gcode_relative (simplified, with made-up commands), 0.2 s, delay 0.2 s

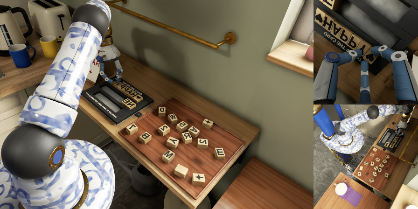R 499 323 48, -3 -33 -94, -4 94 -33, 25, tips 0 -18 144, 22 9 146, -19 8 146. Base. Camera 20 -359 605, 57 51 -65, 69 -72 4

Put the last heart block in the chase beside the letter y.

G91 G1 X0.0 Y0.2 Z-2.0 A0.0 B0.0 C0.0 S10.3
